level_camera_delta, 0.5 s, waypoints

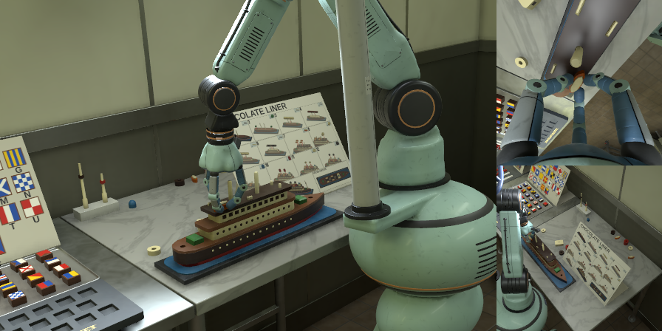R -86 473 1228, -5 100 6, 64 8 -77, 16, tips 0 -18 146, 14 7 145, -12 7 145. Base. Camera 1430, -2 30 95, 100 6 0

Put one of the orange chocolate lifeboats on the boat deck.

R500502500500500500504t500497500i503501500m497501500
